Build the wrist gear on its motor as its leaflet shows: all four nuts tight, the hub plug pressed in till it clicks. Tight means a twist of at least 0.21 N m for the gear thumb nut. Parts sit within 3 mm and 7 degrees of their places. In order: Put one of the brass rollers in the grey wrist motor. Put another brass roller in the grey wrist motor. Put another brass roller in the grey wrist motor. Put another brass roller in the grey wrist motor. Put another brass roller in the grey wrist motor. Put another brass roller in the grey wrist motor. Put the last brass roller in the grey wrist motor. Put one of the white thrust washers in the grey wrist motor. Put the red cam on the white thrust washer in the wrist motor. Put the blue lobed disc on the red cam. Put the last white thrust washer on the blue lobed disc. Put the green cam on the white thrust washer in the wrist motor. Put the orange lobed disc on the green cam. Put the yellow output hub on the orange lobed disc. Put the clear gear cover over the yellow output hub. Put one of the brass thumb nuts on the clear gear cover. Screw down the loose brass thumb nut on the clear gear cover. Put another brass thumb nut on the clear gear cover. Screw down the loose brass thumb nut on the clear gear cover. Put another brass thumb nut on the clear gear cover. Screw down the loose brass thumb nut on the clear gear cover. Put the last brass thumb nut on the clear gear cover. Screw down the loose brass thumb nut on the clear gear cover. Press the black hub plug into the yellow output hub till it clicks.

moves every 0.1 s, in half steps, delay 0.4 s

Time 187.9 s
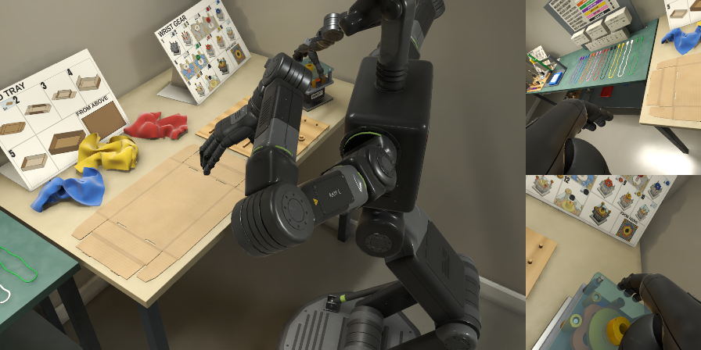C540 R534736679502600501436500577096t515477617i521615619m504614621r488613618l472606601e615655631 L483669466500600500600500507096t515512623i521394624m504394625r487393622l472396602e501639391

hold
hold
R498498498498500498500t497506502i500495502r501495502
Rt497502501i500498501m500498501r500498501
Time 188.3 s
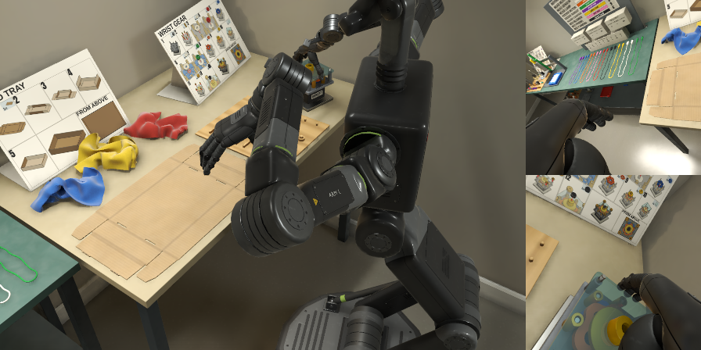C540 R534737679502600501436500577096t515477617i521615619m504614621r488613618l472606601e614655631 L483669466500600500600500507096t515512623i521394624m504394625r487393622l472396602e501639391

R498496498t500499500i500501500m500501500r500501500
R498492498t500499499i500501499m500501499r500501499l500501499
R495480497500502500500t501498498i500502498m500502498r500502498l500503498
R492466489500506500500t501498498i500502498m500502498r500502498l500504498
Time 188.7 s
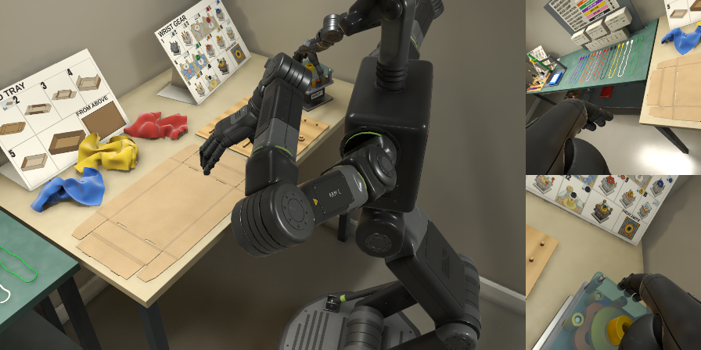C540 R534737679502600501436501577096t515477617i521615619m504614621r488614618l472606601e614655631 L483669466500600500600500507096t515512623i521394624m504394625r487393622l472396602e501639391

R477460465500516500500t498495497i500506496m500506496r500506496l500506495
R463466440500528500500t500492493i500510492m500511491r500508494l499511491
R448486416500538500500t500494495m500510492r500508494
R440506403500544500500r500508493
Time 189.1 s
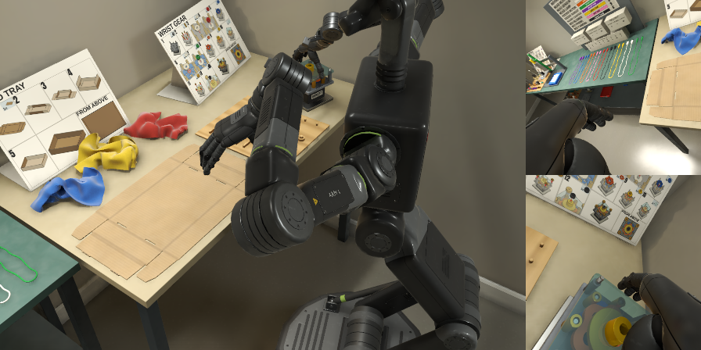C540 R534734679502600500437501578096t515475616i521617618m504616620r488615617l472608599e614655631 L483669466500600500600500507096t515512623i521394624m504394625r487393622l472396602e501639391

R437528400498544502500t500499499l499504496
R440546403498544502500l499504496
R448564414498540500500l499504495
R459574428500532500500
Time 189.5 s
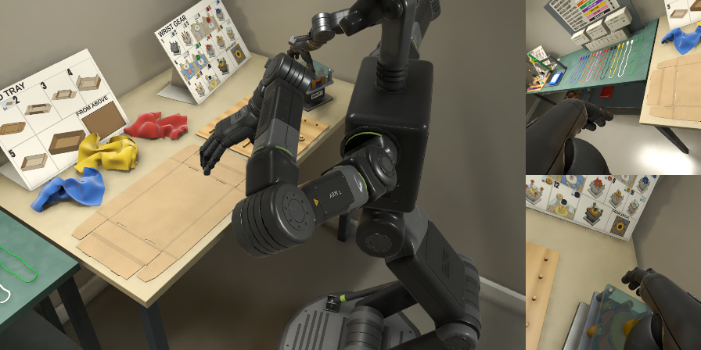C540 R525730663501600500459501591096t515467610i521627610m504627611r488625610l471618591e610658633 L483669466500600500600500507096t515512623i521394624m504394625r487393622l472396602e501639391

R473576452500522500500
R485570472500514500500
R494544489
hold
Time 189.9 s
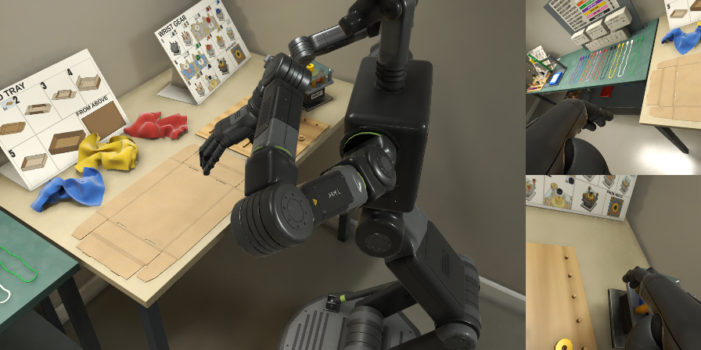C540 R516740647500600499483501599096t515466609i521627609m504627611r488628607l470621588e597669639 L483670466500600500600500507096t515512623i521394624m504394625r487393622l472396602e501639391

R498500500500502500500
hold
hold
Rt500501500i500499501m500499501
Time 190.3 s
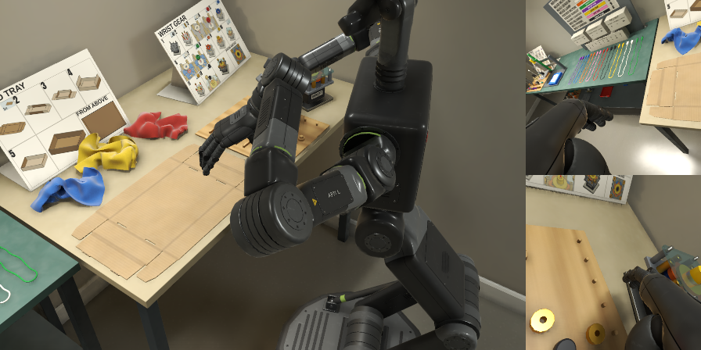C540 R513752642500600499492501600096t515466609i521627609m504627611r488628607l471620589e587678640 L482670466500600500600500507096t515512623i521394624m504394625r487393622l472396602e501639391

Rt500505504i498494506m500481506r500491505l499502498
Rt502511509i496487511m500443499r499456509l501481513
Rt498518512i495483512m501428478r501421486l505441513
Rt500517510i496483509m502439459r502426463l508421486
Rt502511506r503457453l507440461
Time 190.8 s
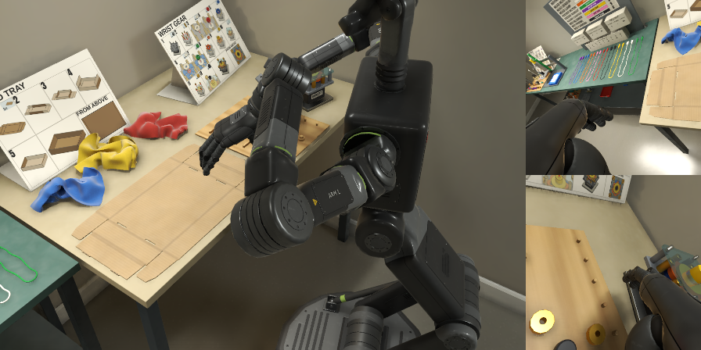C540 R513752642500600499492501600096t515466609i521627610m504627611r488628607l471620589e586679640 L483670466500600500600500507096t515512623i521394624m504394625r487393622l472396602e501639391

Rt501505502r501488470l503475461
Rm501498494r501498491l501496480
Rr500500498l500500493
Rr500500498l500501496
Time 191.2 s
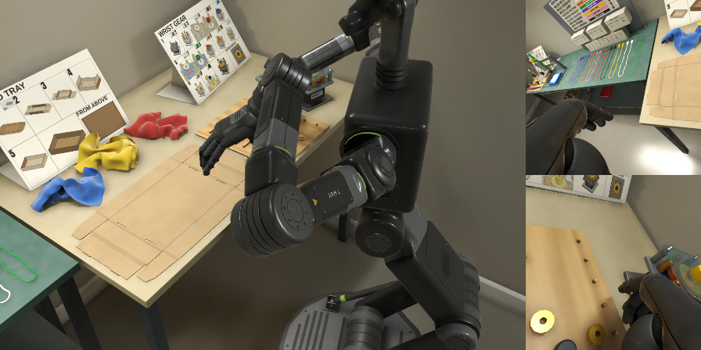C540 R513752642500600499492501600079t515485622i516608623m505549586r489545588l477549592e586679640 L483670466500600500600500507096t515512623i521394624m504394625r487393622l472396602e501639391

Rr500500498
Rr500500498l501500499
hold
hold
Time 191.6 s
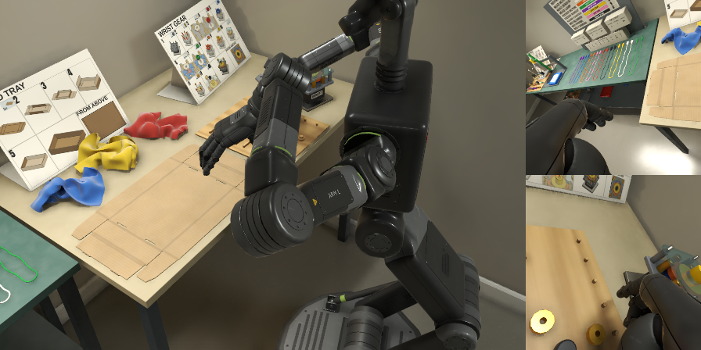C540 R513752642500600499492501600072t516488623i515606624m506544575r490540569l478538562e586679640 L483670466500600500600500507096t515512623i521394624m504394625r487393622l472396602e501639391

R500504498t500511502i500490502
R500512498t500517502i500484502
R500516500t500516501i500484501
R498516500t500511500i500489500
R498516500t499510500i500489500
R500516498t499513500i500488500
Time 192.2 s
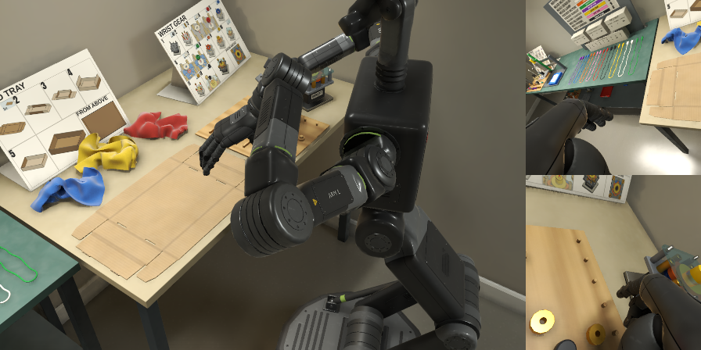C540 R513752642500600499492501600064t516493624i515600625m506544574r490540567l479539560e586679640 L483670466500600500600500507096t515512623i521394624m504394625r487393622l472396602e501639391

R500516498t500503500i500499500r500500499
R500516498t500508499i500495499m500500498r500500498l500500499
R498516500t500501500i500496500m500499500r500500499
R498514500t500503500i500495500
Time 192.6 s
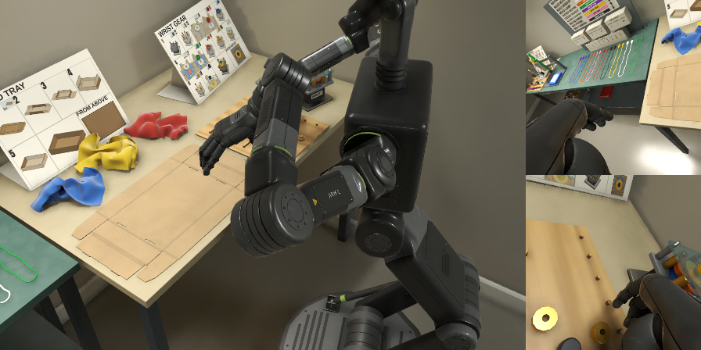C540 R513756642500600499492501600039t515509625i515583626m506544574r490540567l479539560e585680640 L483670466500600500600500507096t515512623i521394624m504394625r487393622l472396602e501639391

R498508498m500500501
R500502498t501508499i501493499m500500499r500500499
R500498500502498500500t500501500i500498500m500501500r500500501l500500501
R500498500t500501500i500501500
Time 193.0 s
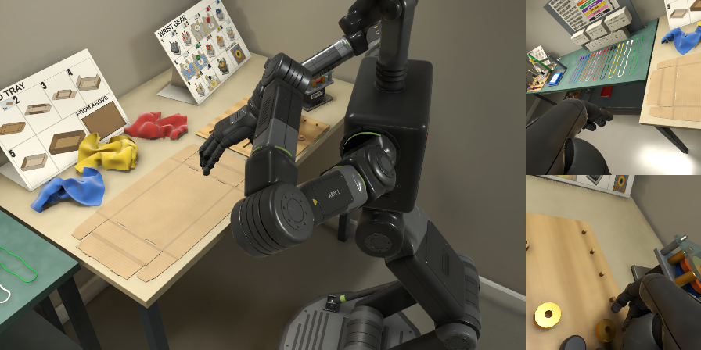C540 R513760642500600499492501600029t515516624i515576625m507543574r490540565l479539559e585682640 L483670466500600500600500507096t515512623i521394624m504394625r487393622l472396602e501639391

Rm500500501r500500501
Rt500499500
hold
hold
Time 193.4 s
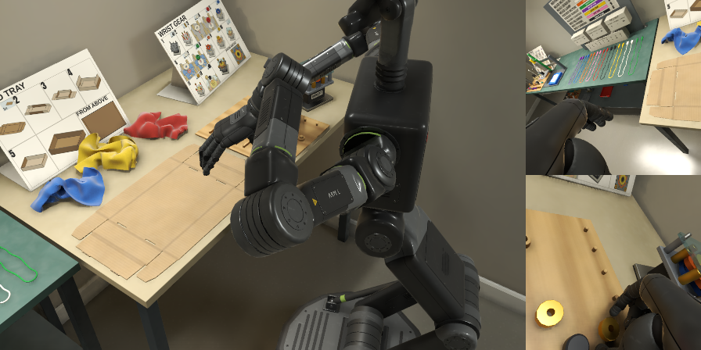C540 R513760642500600500492500600023t515520624i515572625m507544574r490540566l478539559e584682640 L483670466500600500600500507096t515512623i521394624m504394625r487393622l472396602e501639391

R500498500
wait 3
Rt500505500i500495500
hold
Rt500505500i500495500
Rt500504500i500495500
Rt500504500i500495500
Rt500504500i500495500
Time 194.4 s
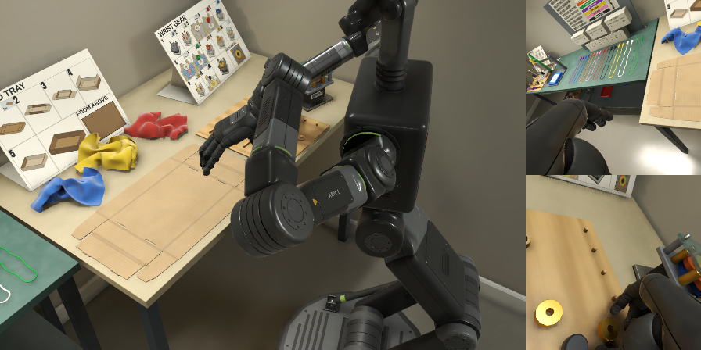C540 R513760642500600500492500600023t515520624i515573625m507544575r490540566l478539560e585682640 L483670466500600500600500507096t515512623i521394624m504394625r487393622l472396602e501639391

Rt500504500i500495500
Rt499500500i500495500
Rt500503499i500497499m500500499
Rt501509498i501492498m500500497r500501498l501501498
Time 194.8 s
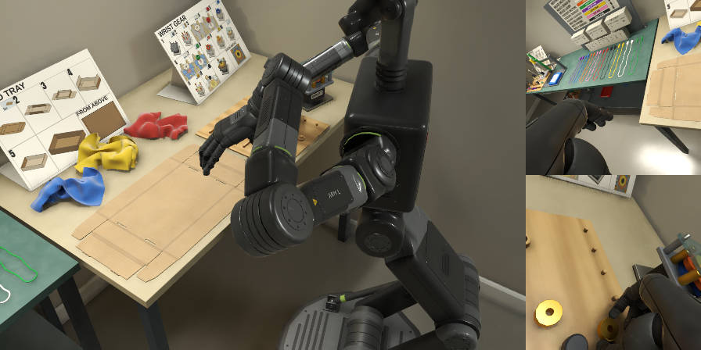C540 R513760642500600500492500600015t515525624i515567625m507543575r490540566l478539560e585682640 L483670466500600500600500507096t515512623i521394624m504394625r487393622l472396602e501639391

Rt501515496i502488496r500500497
Rt501515496i502487496m500500497l501500497
Rt501515496i502486496m500500497r500500497l501500497
R500496500m500500497r500500497
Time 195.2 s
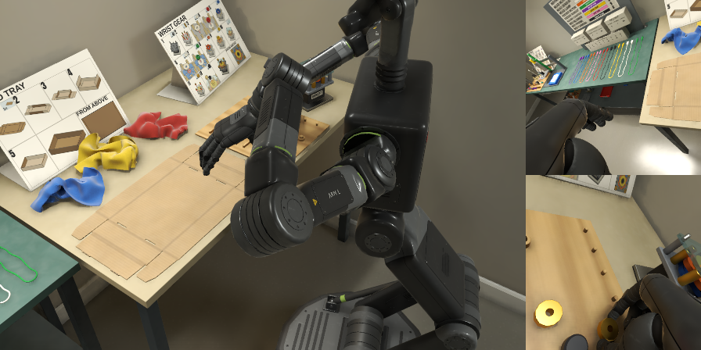C540 R513760642500600500492500600013t515526624i515565625m507544574r490540566l479539560e585682640 L483670466500600500600500507096t515512623i521394624m504394625r487393622l472396602e501639391

R500478500m500500497r500500497l500500498
R501454504m500500497r500500497l500500498
R504426513500494500500
R513408528500488498500m500500497r500501497l500501498
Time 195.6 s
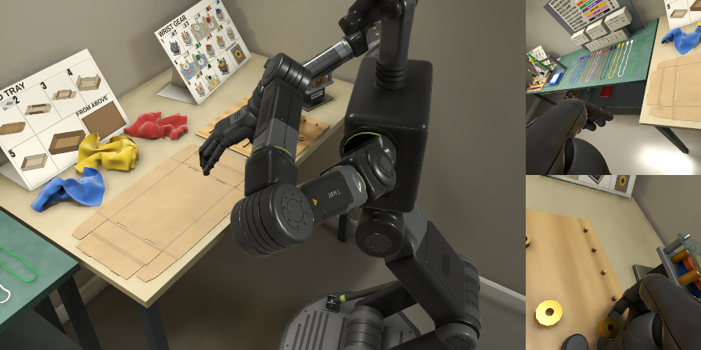C540 R513760642500600500492500600011t515528624i515564625m507544570r490540563l479539556e585682640 L483670466500600500600500507096t515512623i521394624m504394625r487393622l472396602e501639391

R523402549500482500500
R531408568498478500500m500500497r500501498l500501498
R538418587498474500500e581436475
R542432596500472500500m500501498r500501498
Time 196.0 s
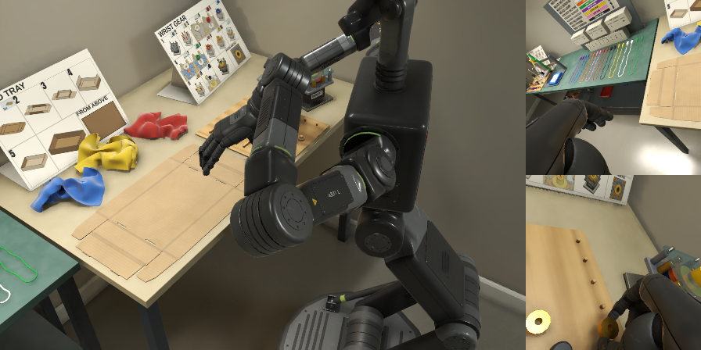C540 R514750644500600500489500599011t515528624i515564625m507544567r490540560l479540554e588678640 L482670466500600500600500507096t515512623i521394624m504394625r487393622l472396602e501639391

R548444607500470500500
R548458607500468500500l500501499
R549470611500468500500r499502499
R548480609502468500500
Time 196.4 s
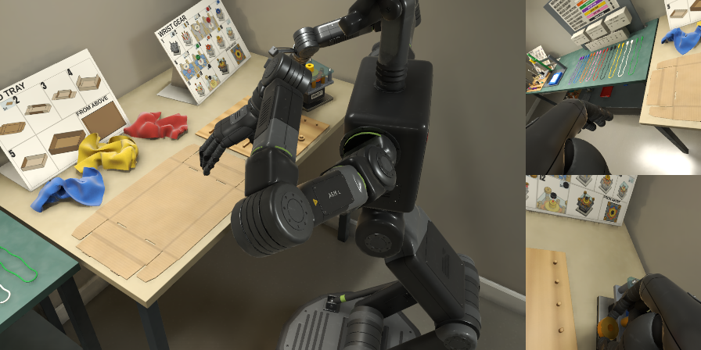C540 R521732659500600499473501596011t515528624i515564625m507544564r490541557l478541552e602665637 L483670466500600500600500507096t515512623i521394624m504394625r487393622l472396602e501639391

R542492600502470500500
R538502587502472500500
R525514560502478500500
R515522538502484500500
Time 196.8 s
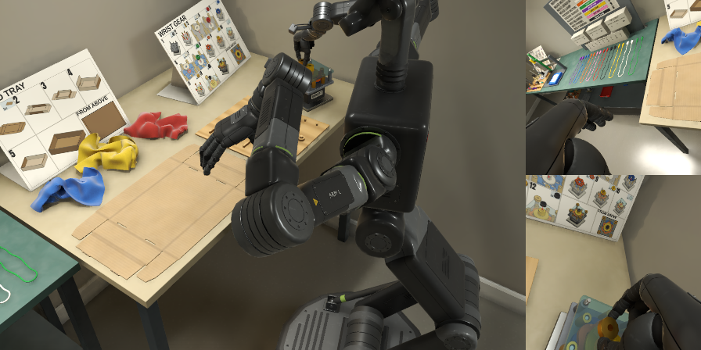C540 R530725682500600499453501588012t515528624i515564625m507545563r490543556l478542551e612657632 L483669466500600500600500507096t515512623i521394624m504394625r487393622l472396602e501639391

R505516517
hold
hold
hold
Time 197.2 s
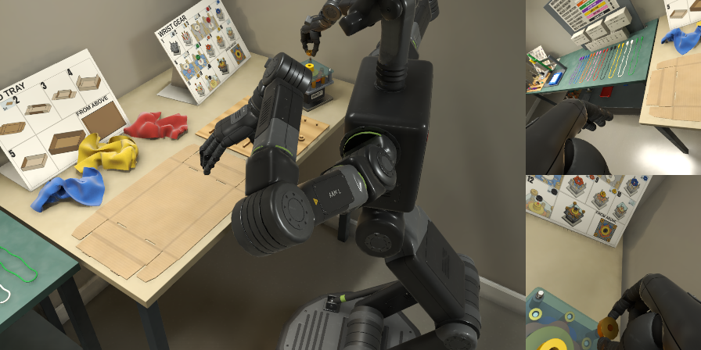C540 R538727698500600500437501578012t515528624i515564625m507545563r490543556l478542551e612658632 L483669466500600500600500507096t515512623i521394624m504394625r487393622l472396602e501639391

hold
R498498498500500500500
R498502498498500502500
R498506498497500505500
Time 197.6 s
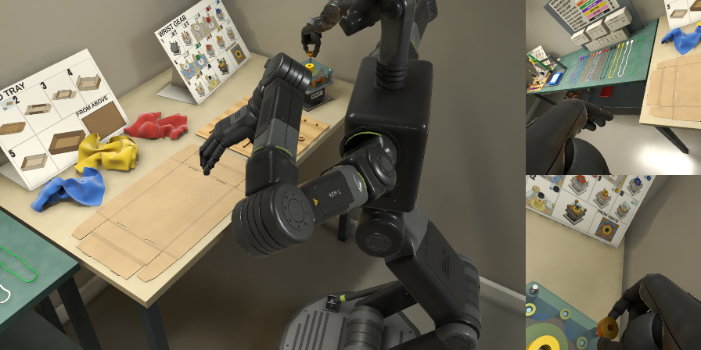C540 R538728699500600500436500577012t515528624i515564625m507545563r490543556l478542551e612658633 L483669466500600500600500507096t515512623i521394624m504394625r487393622l472396602e501640391

R498508498497500505500
R498510498
R496510499
R498510498
R498506498
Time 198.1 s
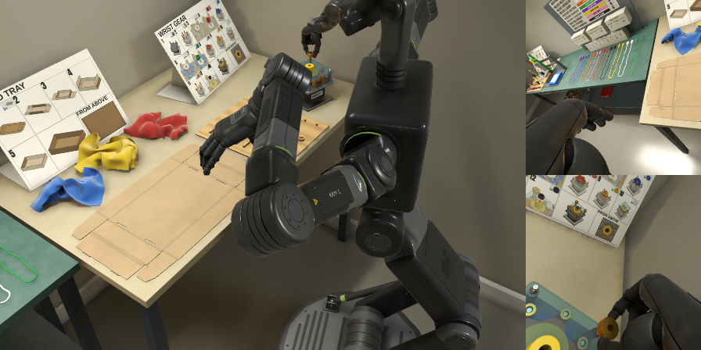C540 R538729699499600499436500577012t515528624i515564625m507545563r490543556l478542551e612658633 L483669466500600500600500507096t515512623i521394624m504394625r487393622l472396602e501639391

hold
hold
R498498500
hold
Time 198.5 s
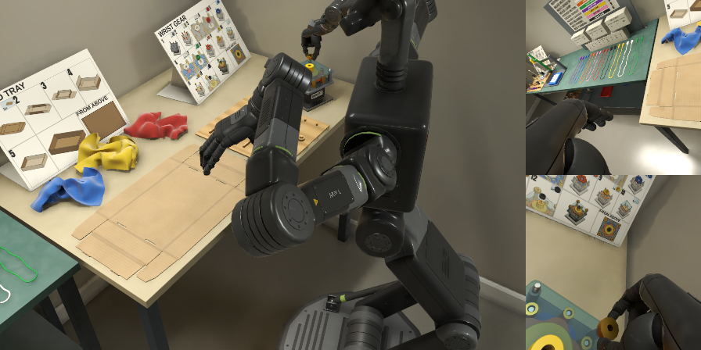C540 R538731699497600498436500577012t516527624i515564625m507545563r490543556l478542551e611659633 L483669466500600500600500507096t515512623i521394624m504394625r487393622l472396602e501639391

hold
R498500498
hold
hold
R498500498502500498500t500508498i501492498
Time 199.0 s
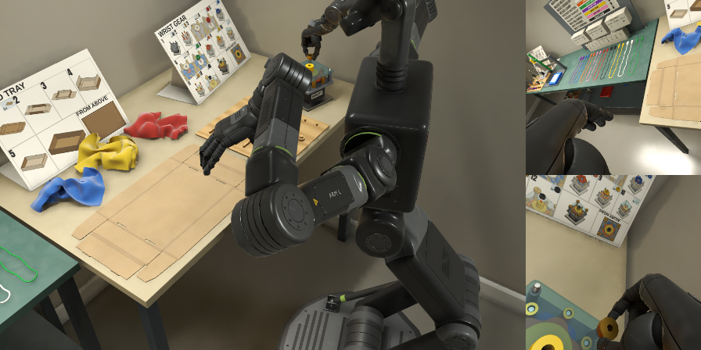C540 R538731699497600498436500577012t515527624i515564625m507545563r490543556l478542551e611659633 L483669466500600500600500507096t515512623i521394624m504394625r487393622l472396602e501639391

R495500497503500495500t500501500i500499500
R488500490503500495500t500499500i500501500
R481500483t500498500i500501500
R477498474t500498500i500502500
R480496469t500497500i500503500
R496496468t500493500i500509500m500499504r500498504l500499503
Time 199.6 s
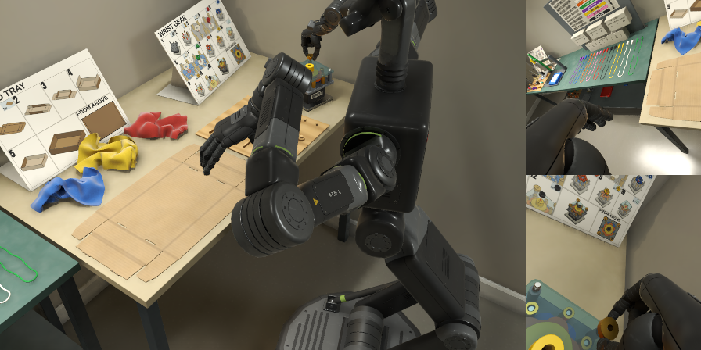C540 R538731699500600500436500577014t515526624i515565626m507545563r490543556l478542551e611658633 L483669466500600500600500507096t515512623i521394624m504394625r487393622l472396602e501639391

R511496474m500498507r500499503
R517496495i500506500m500498508r500498507l501498506
R517498517m499500506r500500504l501499503
R525500528m499501504r500500504l500500503
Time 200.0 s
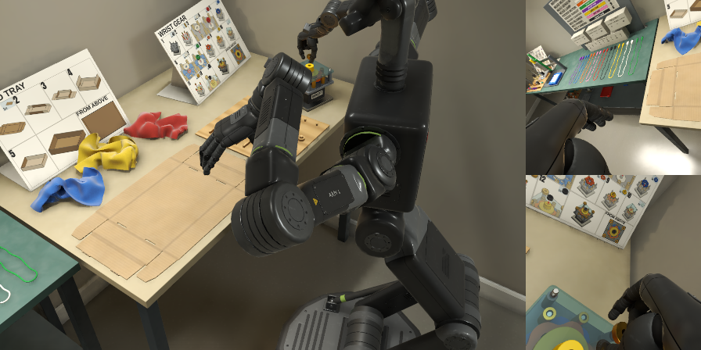C540 R534731694500600500436500577017t515524624i515568626m507545563r490543556l478542551e611658633 L483669466500600500600500507096t515512623i521394624m504394625r487393622l472396602e501639391

R537500526m500501503r500500502l500500502
R548498516m500500502r500500502
R551498499i499495499r500500502
R536496483i500493499r500500502l501500501
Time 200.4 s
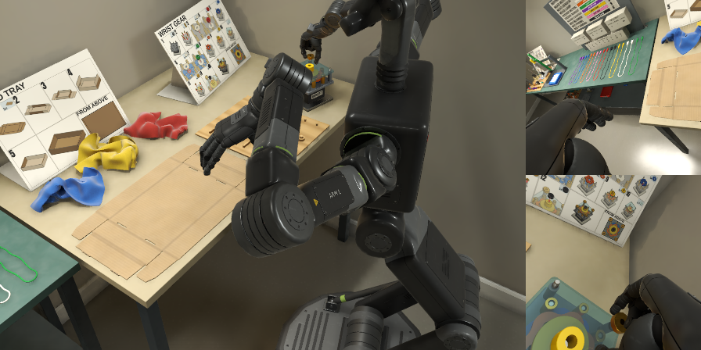C540 R538731694500600500436500577026t515519624i516576626m506543572r490541562l478540556e613656631 L483669466500600500600500507096t515512623i521394624m504394625r487393622l472396602e501639391

R515496473r500499501
R490498467i500499500r500499501
R472500468i500501500l500499501
R455500476
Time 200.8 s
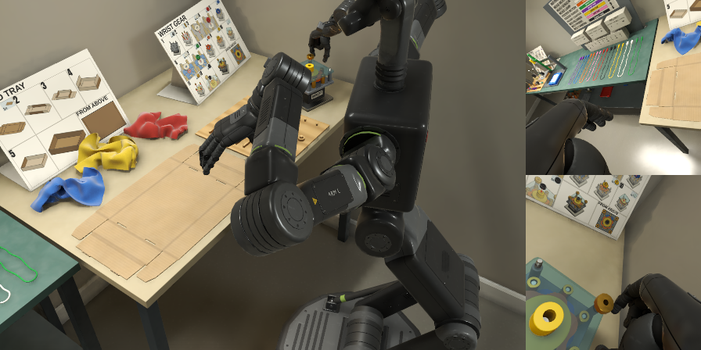C540 R548731696500600500437500577026t515518624i515575625m506543574r490541565l478540558e617653629 L483669466500600500600500507096t515512623i521394624m504394625r487393622l472396602e501640391

R444500482i501503501
R442500496i501508502
R458502514i500510502
R480500526
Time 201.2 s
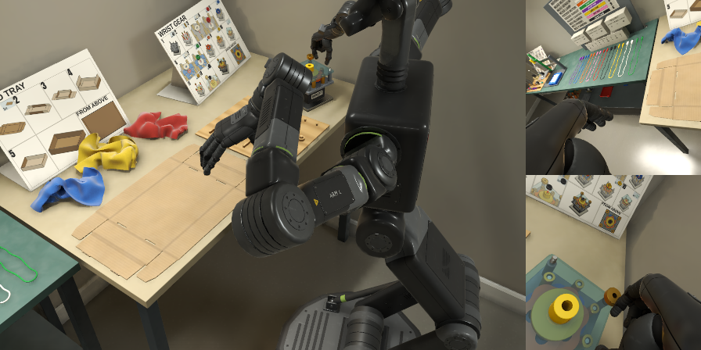C540 R547731691500600500437500578024t515518624i514571624m506543574r490540566l479539559e618651628 L483669466500600500600500507096t515512623i521394624m504394625r487393622l472396602e501640391

R503498530i499500499
R525496528
R538496521
R547498512i500498500
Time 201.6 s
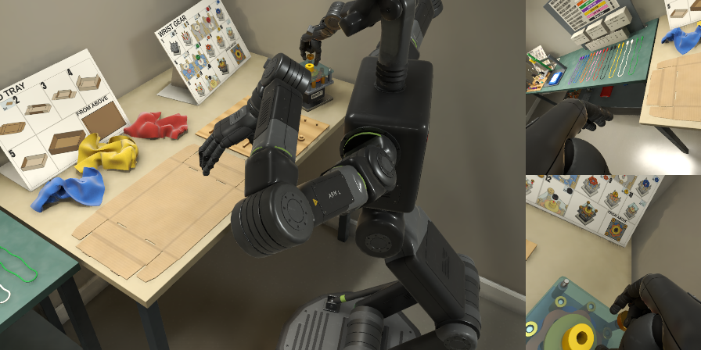C540 R537731691500600500436500577027t515518624i516577626m506543574r490540566l478539560e614654631 L482670466500600500600500507096t515512623i521394624m504394625r487393622l472396602e501639391

R547498500i500494500
R534498484i501493500
R515498473
R492498467i500499500
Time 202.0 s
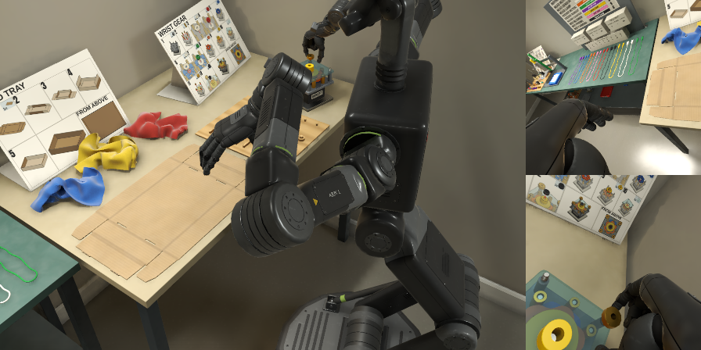C540 R542731697499600500436500577029t515518624i515581625m506543574r490540566l478539560e613655631 L483669466500600500600500507096t515512623i521394624m504394625r487393622l472396602e501639391

R472498468i500501500
R455498476
R442500484
R445500498i500508501
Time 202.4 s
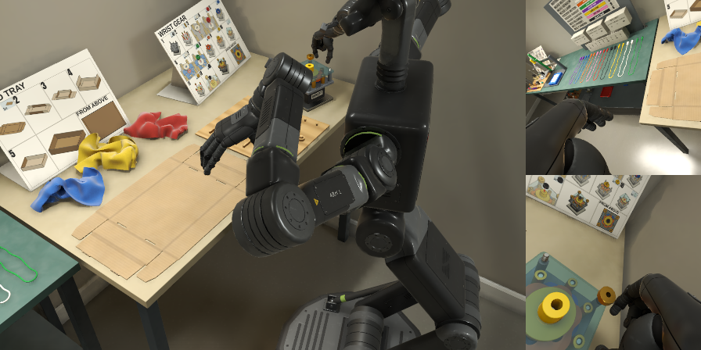C540 R548731693500600500436500577025t515518624i515574625m506543574r490540566l478539560e618652628 L483669466500600500600500507096t515512623i521394624m504394625r487393622l472396602e501640391

R456502514i499510501
R482500526
R503498530i500501500
R527496528i500498500
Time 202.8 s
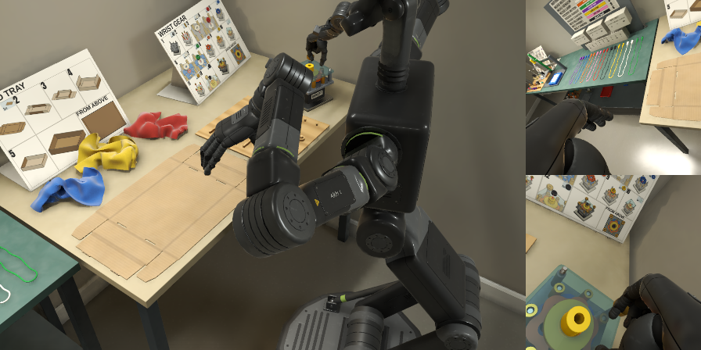C540 R539731689500600500436500577025t515518624i516573625m506543574r490540566l478539560e614653630 L483670465500600500600500507096t515512623i521394624m504394625r487393622l472396602e501639391

R538498521
R547496512
R547498500i500494500
R533498482i500493500e523486484
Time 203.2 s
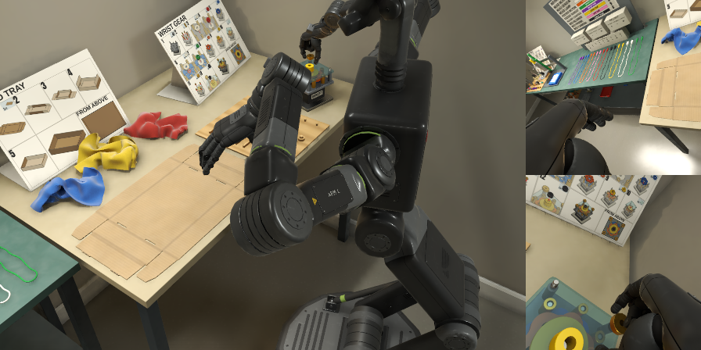C540 R539731695500600499436500577027t515518624i515578625m506543574r490540566l478539560e612655632 L483669466500600500600500507096t515512623i521394624m504394625r487393622l472396602e501639391

R515498473i500497500e520490486
R490498467i500500499
R472498468i500501500
R457500475
